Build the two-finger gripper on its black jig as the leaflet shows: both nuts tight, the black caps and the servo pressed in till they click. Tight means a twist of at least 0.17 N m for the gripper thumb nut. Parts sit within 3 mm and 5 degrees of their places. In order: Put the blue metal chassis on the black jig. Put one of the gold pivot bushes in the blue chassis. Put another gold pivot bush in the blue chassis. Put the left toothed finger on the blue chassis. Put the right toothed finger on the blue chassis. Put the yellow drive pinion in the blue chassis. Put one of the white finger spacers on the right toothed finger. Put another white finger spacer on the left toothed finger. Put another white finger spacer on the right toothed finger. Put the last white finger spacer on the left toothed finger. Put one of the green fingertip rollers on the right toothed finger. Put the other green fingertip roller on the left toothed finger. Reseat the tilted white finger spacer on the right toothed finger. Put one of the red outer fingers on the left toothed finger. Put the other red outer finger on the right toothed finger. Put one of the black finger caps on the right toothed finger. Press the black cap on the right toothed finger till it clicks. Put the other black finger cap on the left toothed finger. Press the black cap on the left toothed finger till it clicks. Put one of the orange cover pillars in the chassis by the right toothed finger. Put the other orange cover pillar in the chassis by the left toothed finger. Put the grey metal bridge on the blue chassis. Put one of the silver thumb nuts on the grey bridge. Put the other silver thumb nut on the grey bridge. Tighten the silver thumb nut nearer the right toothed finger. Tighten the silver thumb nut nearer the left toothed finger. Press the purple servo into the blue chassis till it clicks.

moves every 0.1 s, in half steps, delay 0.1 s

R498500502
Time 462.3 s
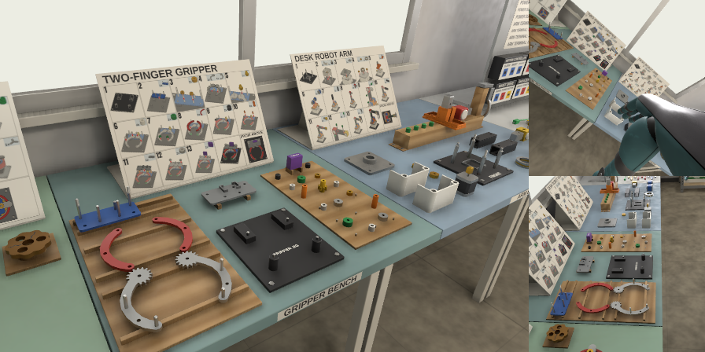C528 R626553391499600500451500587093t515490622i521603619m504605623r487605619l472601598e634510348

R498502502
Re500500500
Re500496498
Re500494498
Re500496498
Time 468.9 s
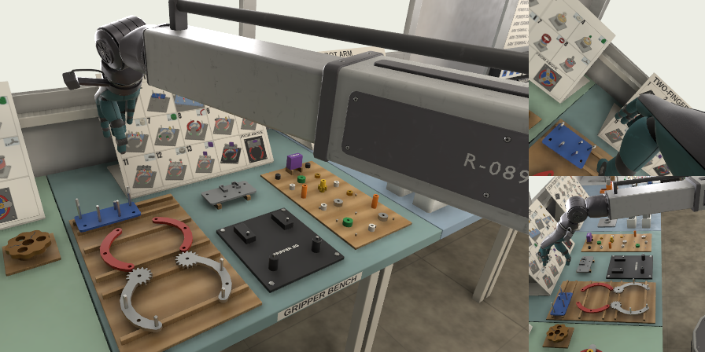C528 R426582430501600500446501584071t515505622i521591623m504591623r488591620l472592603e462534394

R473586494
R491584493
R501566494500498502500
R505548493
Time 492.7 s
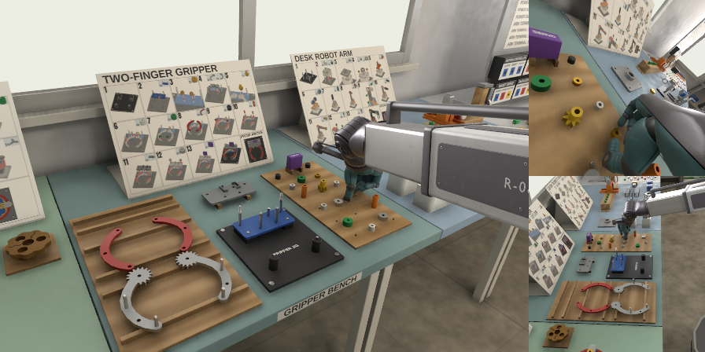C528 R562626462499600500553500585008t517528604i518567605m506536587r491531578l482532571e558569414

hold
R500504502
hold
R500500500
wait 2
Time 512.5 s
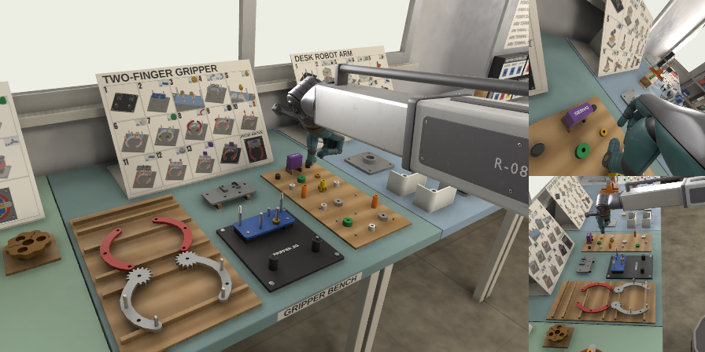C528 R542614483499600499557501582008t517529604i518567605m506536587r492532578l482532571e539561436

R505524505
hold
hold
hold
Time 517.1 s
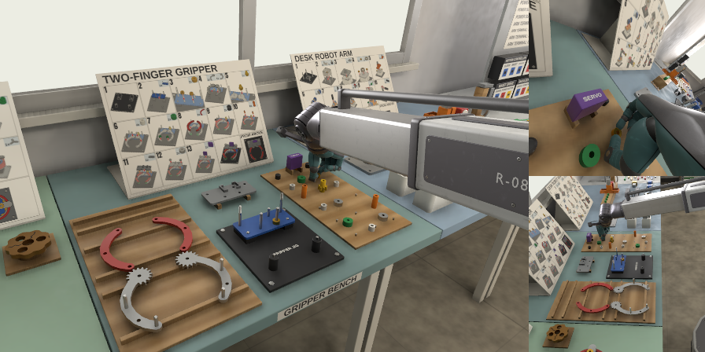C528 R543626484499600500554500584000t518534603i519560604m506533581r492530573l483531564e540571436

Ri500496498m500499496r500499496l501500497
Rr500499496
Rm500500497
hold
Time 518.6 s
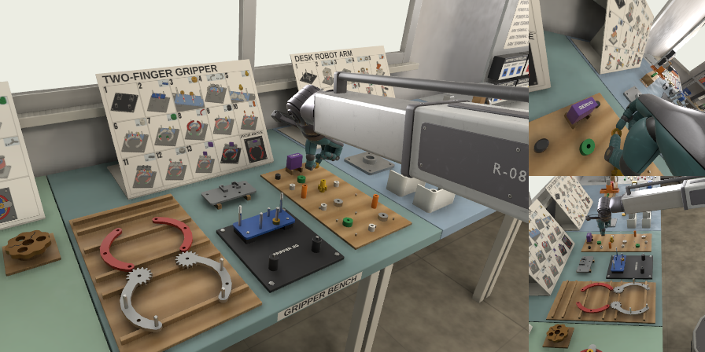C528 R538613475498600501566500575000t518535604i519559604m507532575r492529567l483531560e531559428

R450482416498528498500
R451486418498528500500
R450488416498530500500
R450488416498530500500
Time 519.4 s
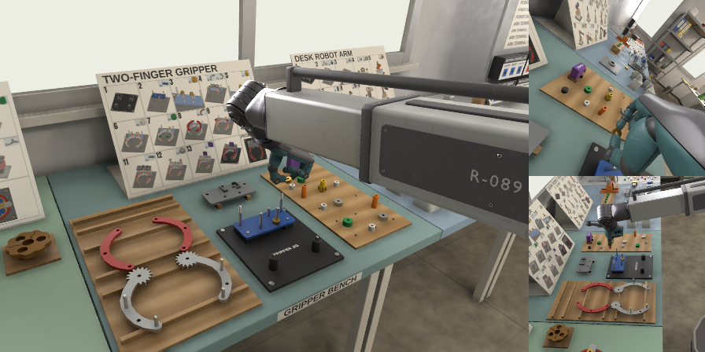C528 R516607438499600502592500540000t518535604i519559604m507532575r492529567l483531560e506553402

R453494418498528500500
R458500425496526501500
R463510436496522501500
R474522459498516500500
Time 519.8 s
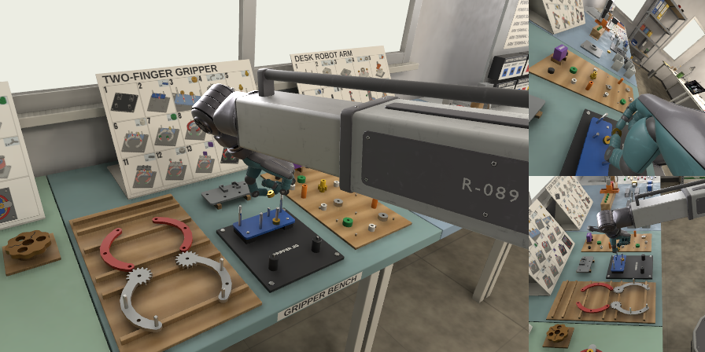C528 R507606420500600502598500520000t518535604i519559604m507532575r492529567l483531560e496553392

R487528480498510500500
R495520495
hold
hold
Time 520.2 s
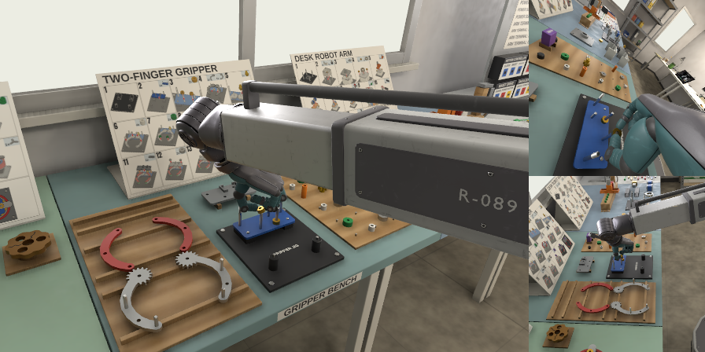C528 R504610416500600501599500514000t518535604i519559604m507532575r492529567l483531560e494556391

hold
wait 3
R502502502
hold
R502502502
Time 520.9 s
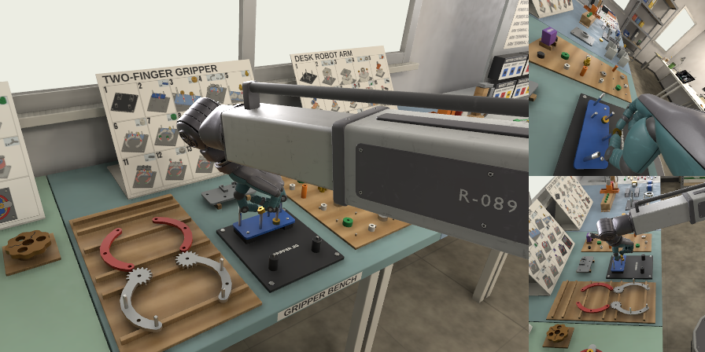C528 R504610416500600501599500514000t518535604i519559604m507532575r492529567l483531560e495556391

R502504502
R502506502
R500508502
R500500502
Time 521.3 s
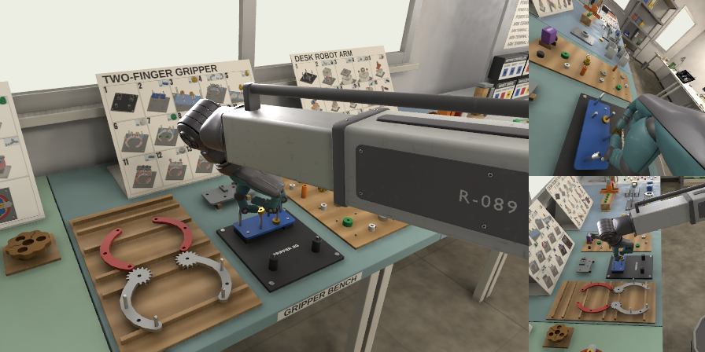C528 R504611416500600501599500514000t518535603i519559603m507532575r492529567l483531560e495557391

hold
hold
hold
hold
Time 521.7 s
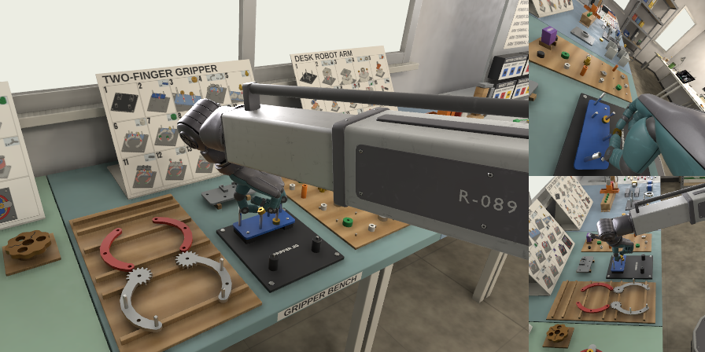C528 R504611416500600501599500514000t518534604i519559603m507532575r492529567l483531560e495557391

Ri500498500r499500498
hold
hold
R502502502
R502504502
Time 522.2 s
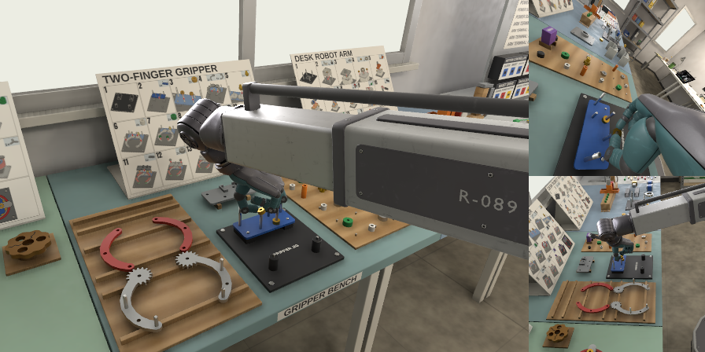C528 R504611416500600501599500514000t518534604i519559604m507532575r492529567l483531560e495557391

R500508502
R500500502
R502498502
hold
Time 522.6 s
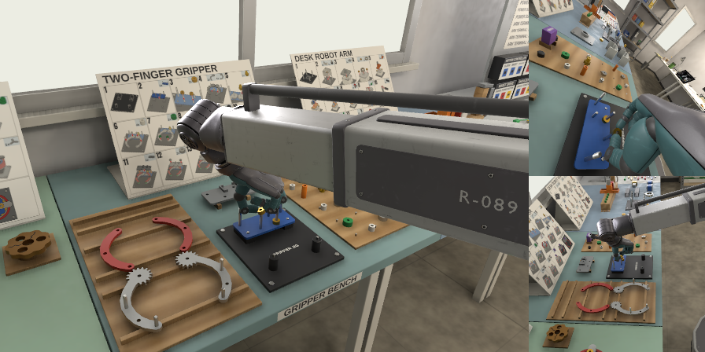C528 R504611416500600501599500514000t518535604i519559604m507532575r492529567l483531560e495557391

hold
hold
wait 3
R500502502
R500506502
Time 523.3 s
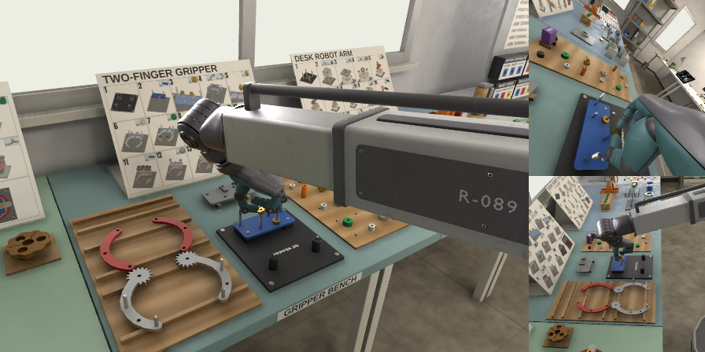C528 R504611416500600501599500514000t518535604i519559604m507532575r492529567l483531560e495557391

R502508502
R500500502
hold
hold
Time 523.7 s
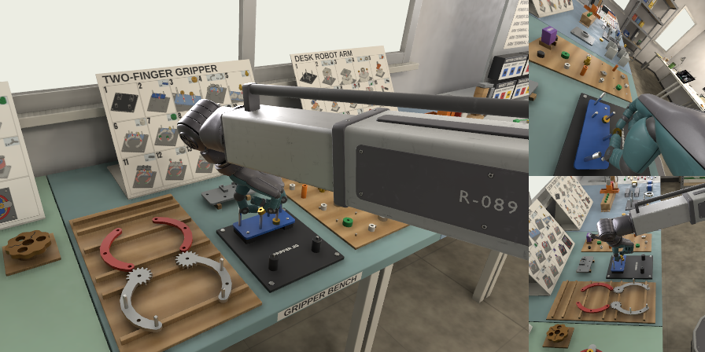C528 R504611416500600501599500514000t518535604i519559604m507532575r492529567l483531560e495557391

R502500502
hold
hold
hold
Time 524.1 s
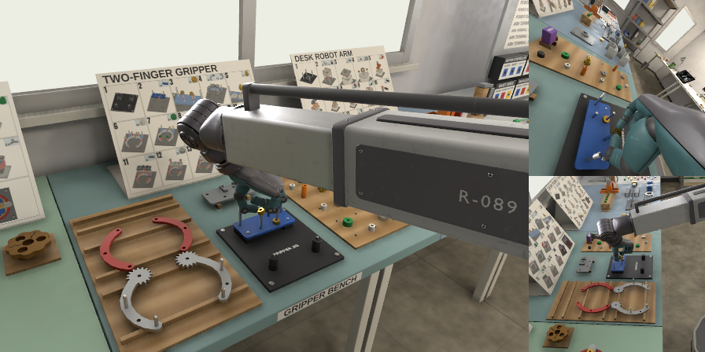C528 R504611416500600501599500514000t518535604i519559604m507532575r492529567l483531560e495557391

R502504500
R502506500
R502510502
R500500502
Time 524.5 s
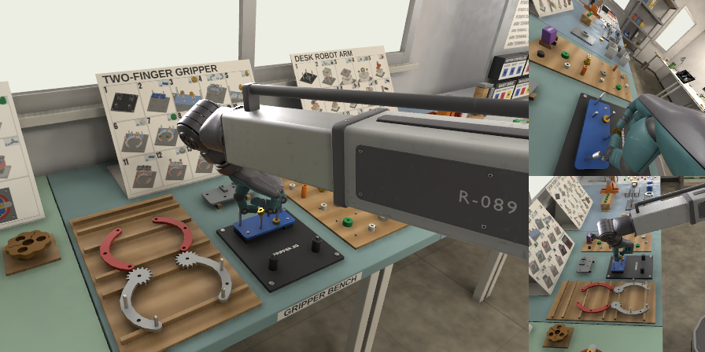C528 R504611416500600501599500514000t518535603i519559604m507532575r492529567l483531560e495557391

R502498502
hold
hold
hold
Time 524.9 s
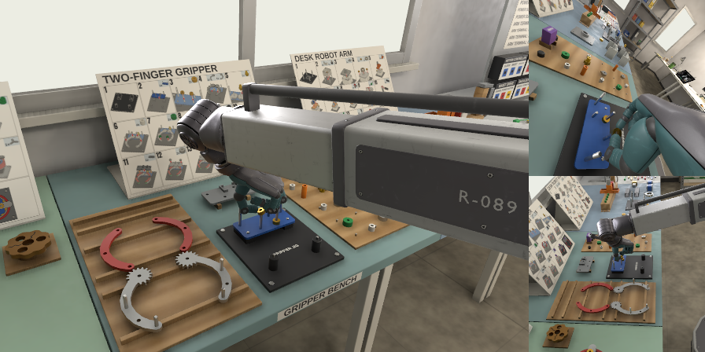C528 R504611416500600501599500514000t518535604i519559605m507532575r492529567l483531559e495557391

hold
R502500502
R502498502
R502496502
R502496502
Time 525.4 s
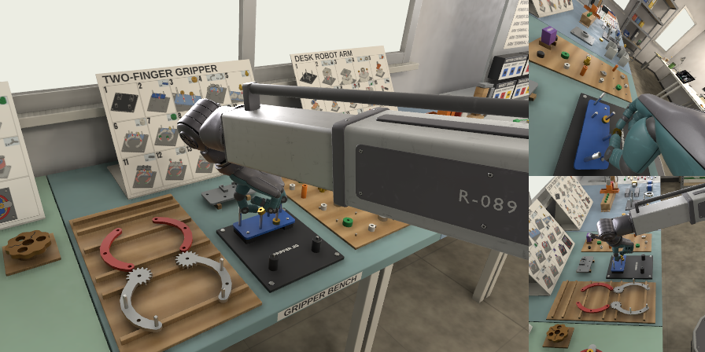C528 R504611416500600501599500514000t518535604i519559605m507532575r492529567l483531560e495557391

hold
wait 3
Rt499502498i501497498r500500498
hold
hold
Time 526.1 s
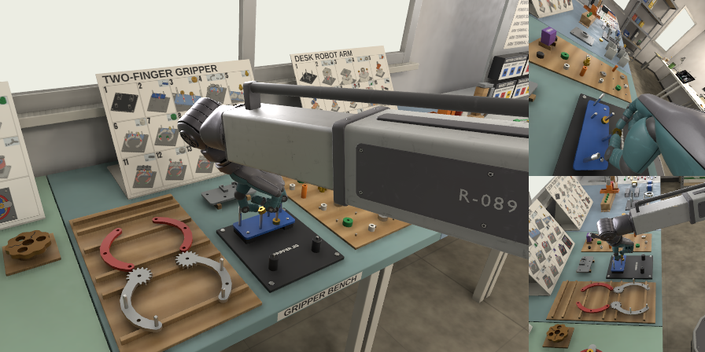C528 R504610416500600501599500514000t518535604i519559604m507532575r492529567l483531559e495556391

R500500502
R498500502
R498502502
R500504502
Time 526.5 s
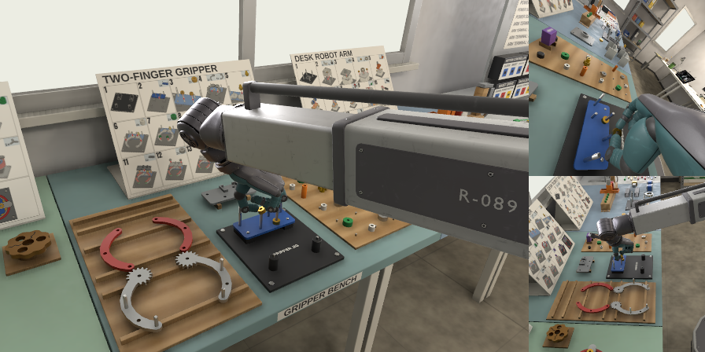C528 R504610416500600501599500514000t518535604i519559604m506532575r492529567l483531559e495557391

R500506502
R500506502
R500508502
R502498502
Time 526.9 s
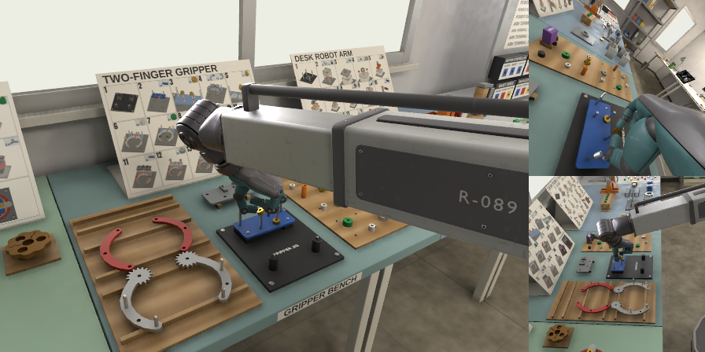C528 R504612416500600501599500514000t518535604i519559604m506532575r492529567l483531559e494558391

hold
hold
hold
hold
hold
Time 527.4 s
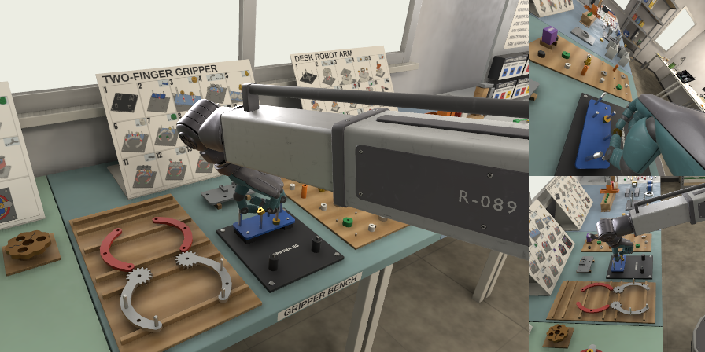C528 R504611416500600501599500514000t518535604i519559604m506532575r492529567l483531559e494557391

hold
R502504502
R502506502
R502508502
R502510502
R502500502
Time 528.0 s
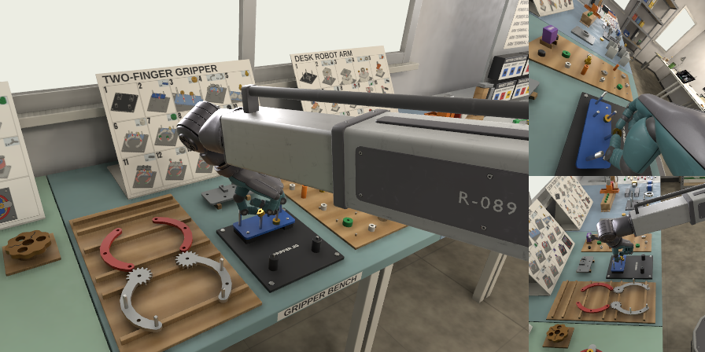C528 R504612416500600501599500514000t518535603i519559604m506532575r492529567l483531559e494558391

R502498502
hold
hold
hold
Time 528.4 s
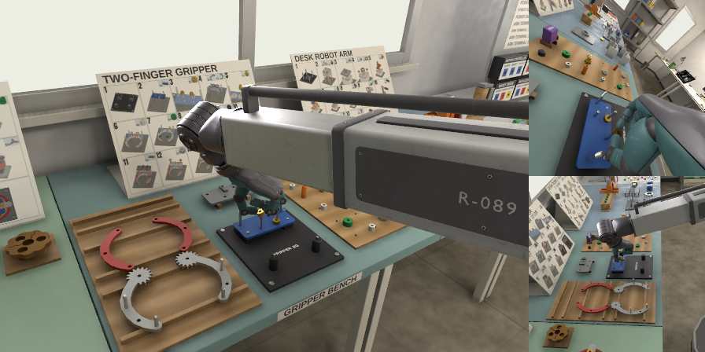C528 R504612416500600501599500514000t518535604i519559604m506532575r492529567l483531559e494558391

hold
hold
R502504502
R502506502
R502500502
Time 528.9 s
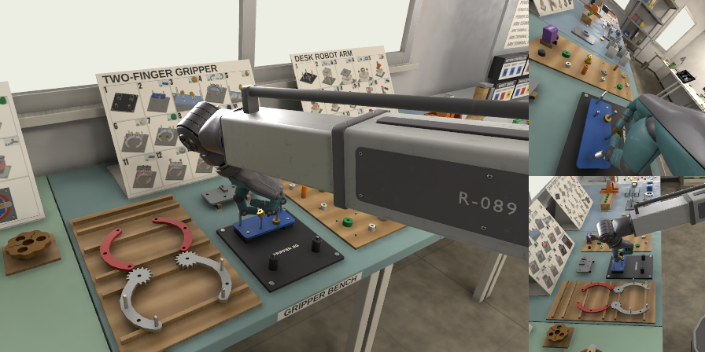C528 R504612416500600501599500514000t518535603i519559604m506532575r492529567l483531559e494558391

hold
hold
hold
hold
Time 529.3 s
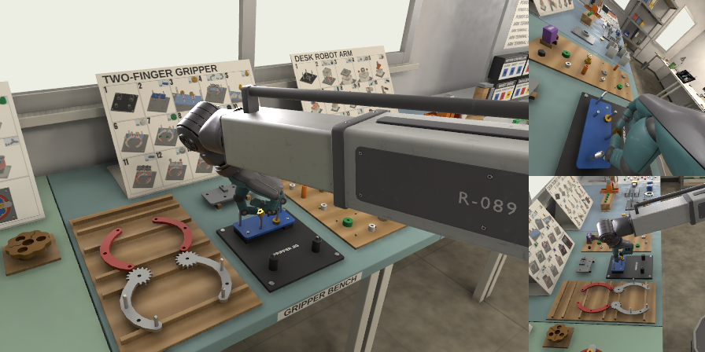C528 R504612416500600501599500514000t518535604i519559604m506532575r492529567l483531559e494558391

hold
R502494502
R502490502
R500490502t501502498i500498500
R500494502
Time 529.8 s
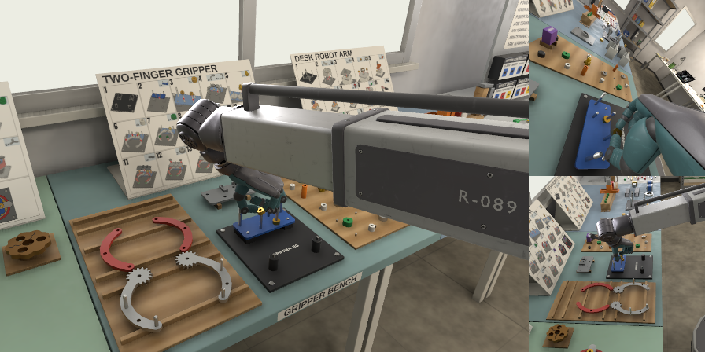C528 R504611416500600501599500514000t518535604i519559604m506532575r492529567l483531559e495557391

hold
Rt500502498i500497499
Ri500497498
hold
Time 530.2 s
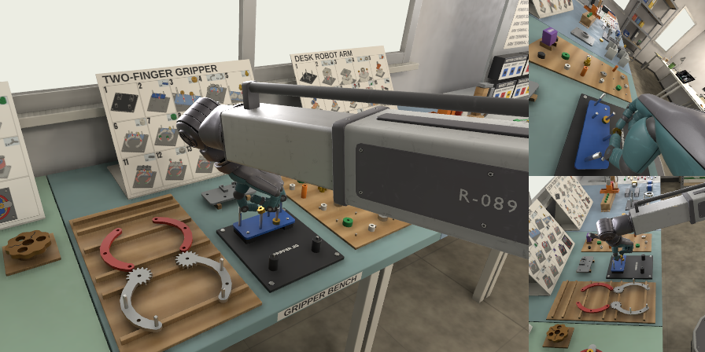C528 R504610416500600501599500514000t518535604i519560605m506532575r492529567l483531559e494556391

hold
R502492502
R502488502500502502500
R502492502498504512500
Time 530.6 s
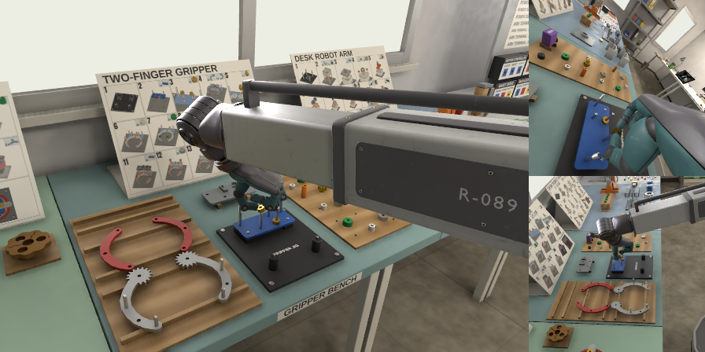C528 R504609416499600501599501513000t518535604i519560604m506532575r492529567l483531559e495555391

R502498502495506525500
R502502500494508531500
R504502501494508531500
R504500501496506531500
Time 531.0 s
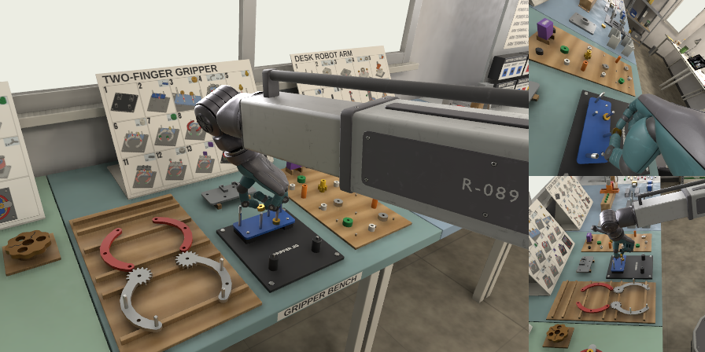C528 R503609416478598498597522508000t518535604i519560604m506532575r492529567l483531559e504551393

R504500501496506529500
R502500502496504517500
R500500502499502506500
hold
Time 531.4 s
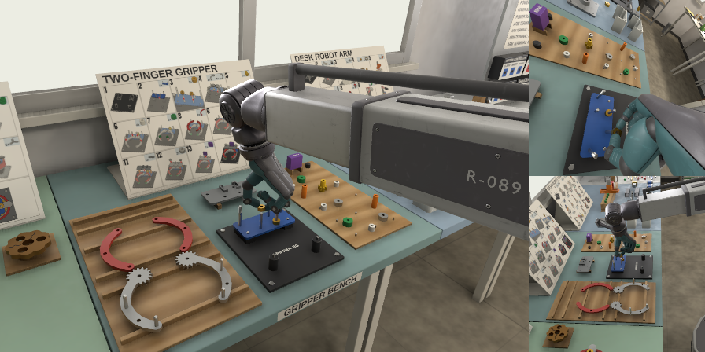C528 R503609416465594497594535504000t518535604i519560604m506532575r492529567l483531559e510550394

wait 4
R502500502
R502502502
R502504502
R500506502
R500506502
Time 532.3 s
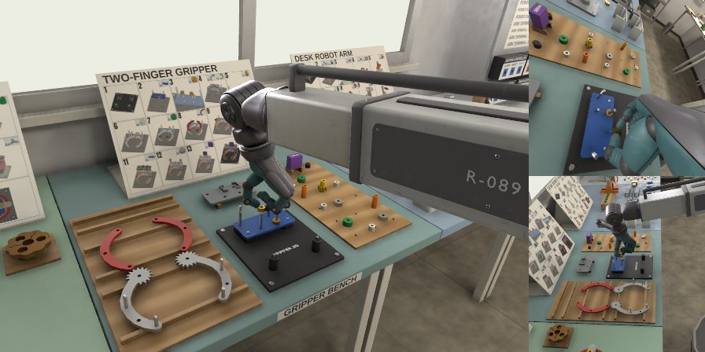C528 R503610416465594497594535504000t518535604i519560604m506532575r492529567l483531559e511550394

R500506500
R502508500
R502510502
R500510502
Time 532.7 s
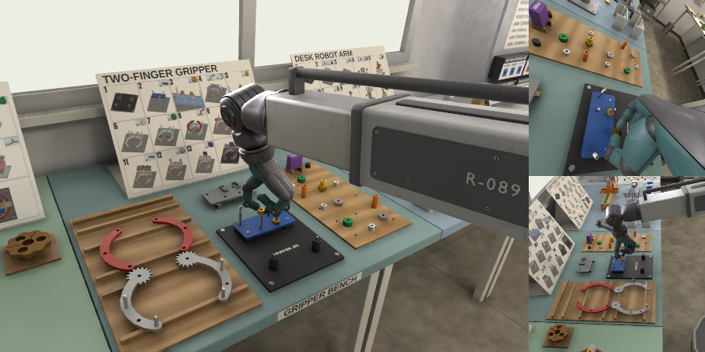C528 R503611416465594497594535504000t518535604i519560604m506532575r492529567l483531559e511552394

R500512502
R500512500
R500510500
R500510502t499502497
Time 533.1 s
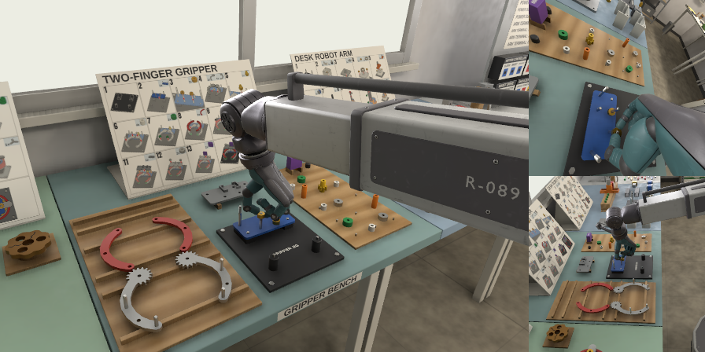C528 R503614416465594497594535504000t518535604i519560604m506532575r492529567l483531559e510554394

R502510502
R502510502
R500510502
R500512502
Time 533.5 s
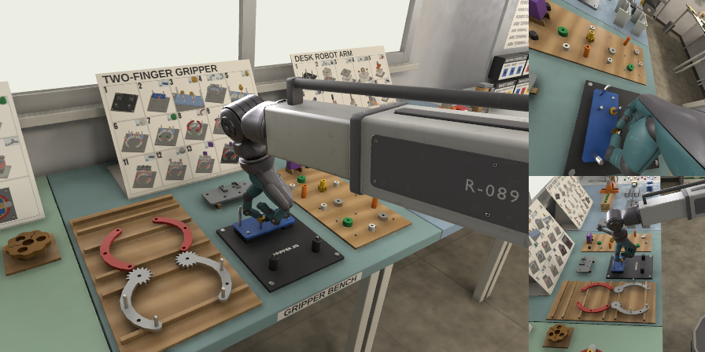C528 R503616416465594497594535504000t518535603i519560604m506532575r492529567l483531559e510556394

R502512500
R502510500
R500510502
R500508502
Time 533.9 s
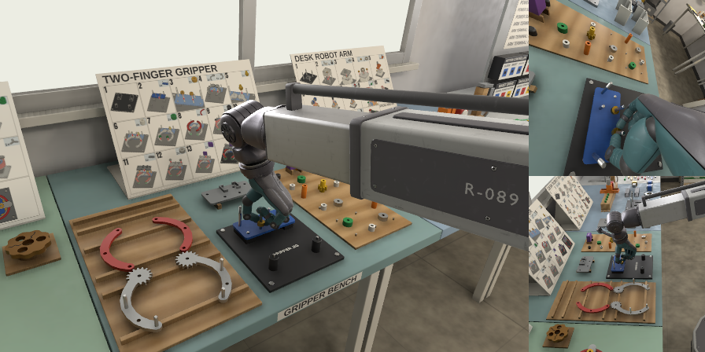C528 R503619416465594497594535504000t518535603i519560604m506532575r492529567l483531559e510558394

hold
hold
Rt499501499r500500499
R500502502t500500499i500499500
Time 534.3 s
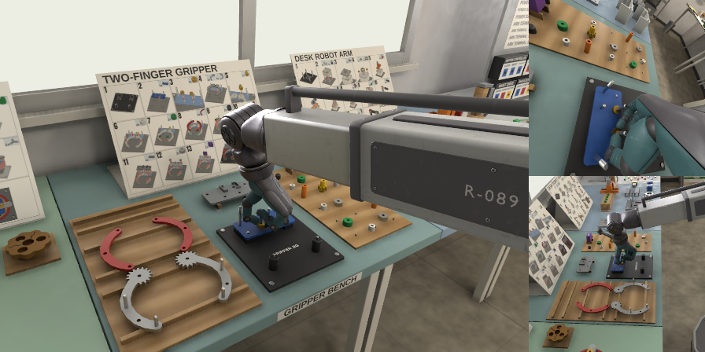C528 R503619416465594497594535504000t518535603i519560604m506532575r492529567l483531559e510558394

Rt500499500i500501500r499500500l499500500
R500502502r499500500l499500500
R500502500t500499500i500501500r500500499l501500500
R502502500t500499500i500501500r501500500l501500500
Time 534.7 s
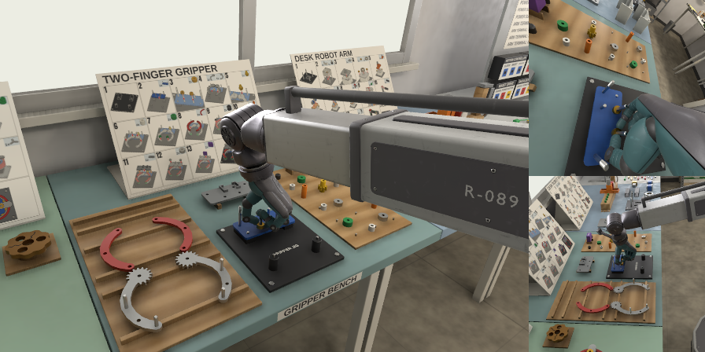C528 R503620416465594497594535504000t518534603i519561604m506532575r491529567l482531559e510559394

Rt500497500i499503501
R500496502t500495501i499506501m500501503r500500503l500500503
R500486502m500502507r499501507l500500505
R500474502m500502507l500500504
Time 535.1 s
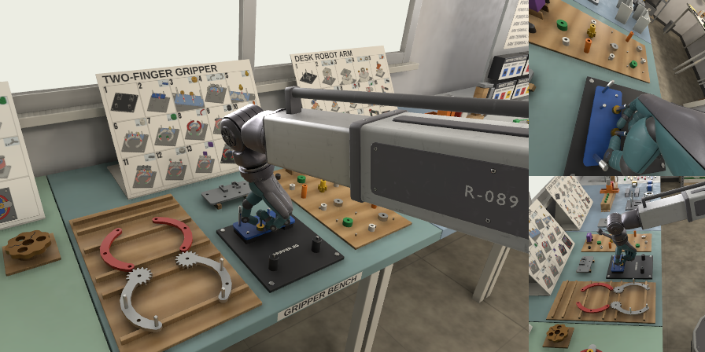C528 R503619416465594497594535504004t518530604i518566605m507533576r492529569l483531561e511558394

R500462502t500499500m500502507r499502506l500500505
R500454502r500501504l500501506
R500454502i500499500m500501503l500502506
R502460500m500501503l500501502
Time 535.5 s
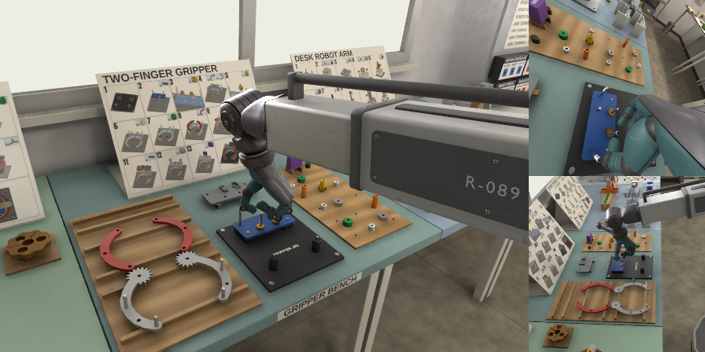C528 R503610416465594497594535504008t518529604i518568605m507535584r491531577l482531568e511550394

R500476502l500501502
hold
R500500502
hold
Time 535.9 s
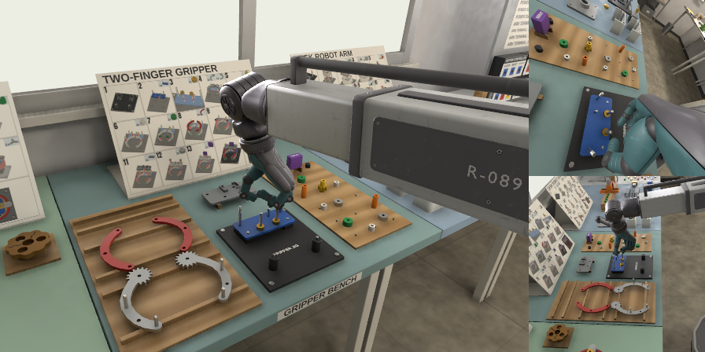C528 R503606416465594497594535504008t518528604i518567605m507536587r492531578l482532570e511547394

hold
Rt500498504i500504505m499502504
Rt501488512i498516513m498511519
Rt500475517i503528514m497536533
Rt498469513i505529507m497556530
Rt498476505i505517501m499551515
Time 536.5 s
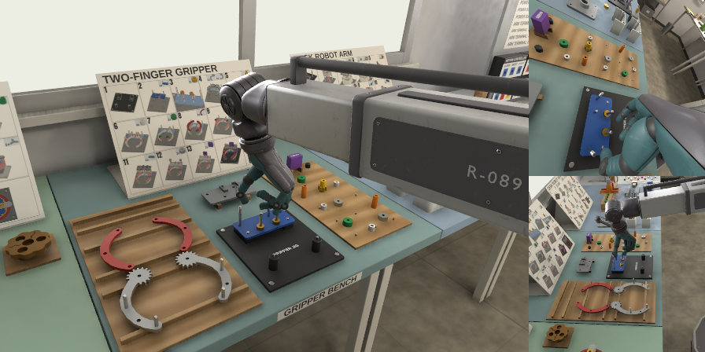C528 R503606416465594497594535504063t518504622i520595621m502570620r492531578l482532570e511547394

Rt499485500i504509498m503534502
Rm503516499
Rt498497500
R500498500500498500500t498503500i501499501m501497500
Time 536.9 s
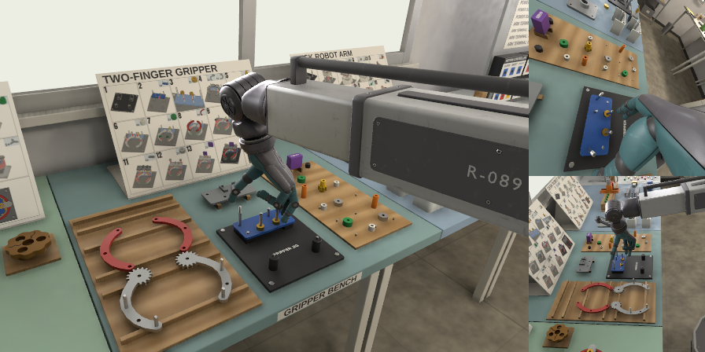C528 R503606416465594497594535504093t516490622i523603619m506605623r492531578l482532570e511547394

R500492500500488498500t499507500i500496502m501492500
R496484501500478498500t500510500i500493502m501489500
R489478495500468498500t500511500i500491503m500489500
R482478488501458496500t500511500i500491502m500489500
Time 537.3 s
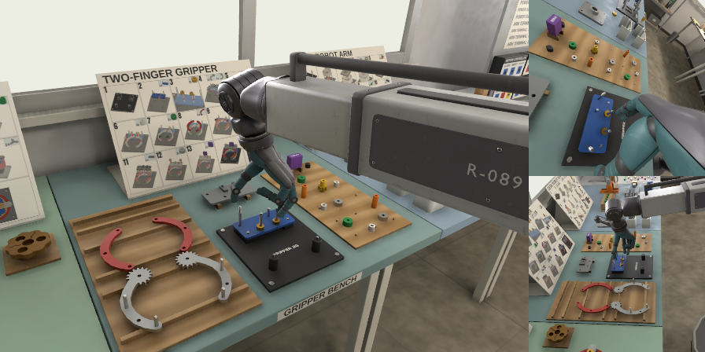C528 R502603415467594491592534519079t515500622i524596621m506593623r492531578l482532570e510544392

R477482481501452496500t500511500i500493502m500489500
R473486477501450496500t500510500i500492501m500489500
R471490476503448496500t500507500i500491501m500489500
R468492474504448497500t500506500i500490500m500489500
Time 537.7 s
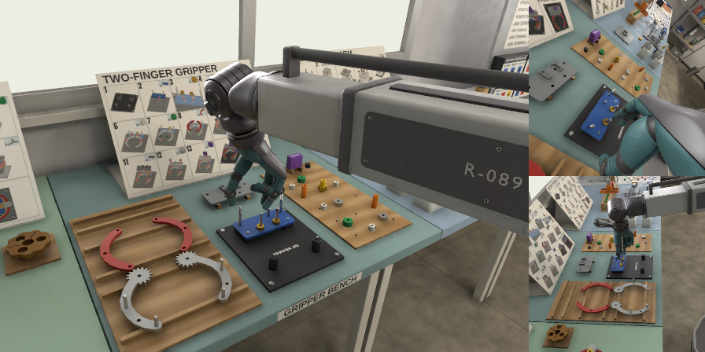C528 R496600409476595482579530554054t515513622i524585623m506579623r492531578l482532570e506542383

R468494474504448497500t500505500i500490500m500490500
R468498474504448497500t500506500i500492500m500495500
R470500474504448497500t500506500i500491500m500497500
R468500472504448497500t500507500i500494500
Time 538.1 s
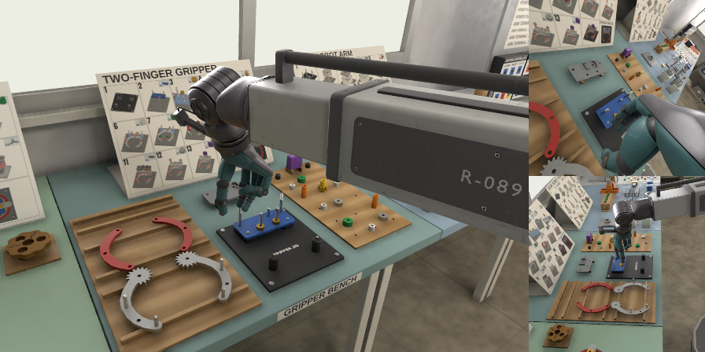C528 R490599403487597477552526581037t515520622i524574623m506570623r492531578l482532570e503542374

R468500472506448499500t500507500i500495500
R470500472506448501500t500508498i499492499m500494498r500500499l501500500
R470500472504448501500t499500500i500498500m500499500r499500500l500500501
R470500472504448499500t500502500i500499500m500499500
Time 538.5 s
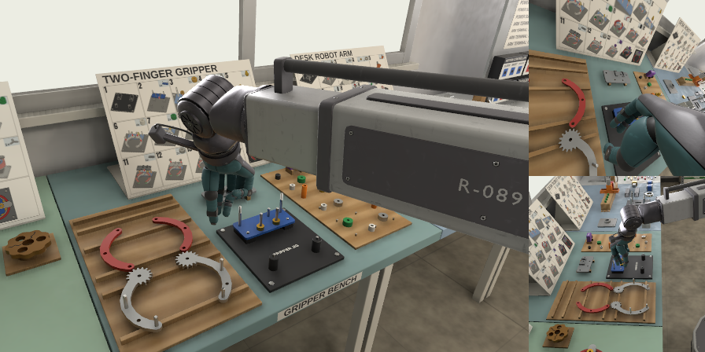C528 R483599396497598478515522596023t515527621i523566623m506566622r491531578l482532570e503542365

R472500473504448501500t500499501i501503500m500503501
R472500471504448503500
R470500472504448503500i500501500r501500500
R470500472504450503500
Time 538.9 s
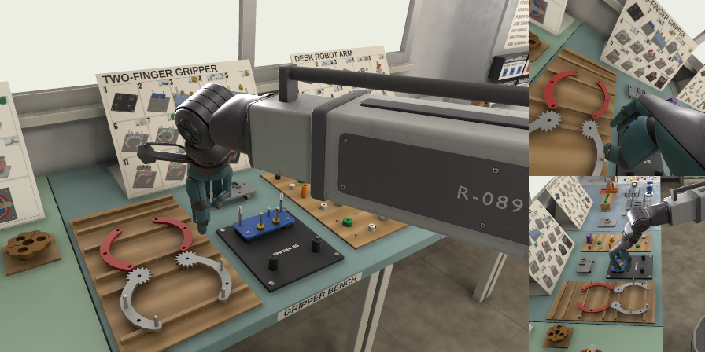C528 R476599390505598483475518595027t515526622i524569623m506569623r491531579l482532570e504543358

R472500471504448503500
R472500471503448504500r500500499
R472500471503448504500
R472500473503448506500
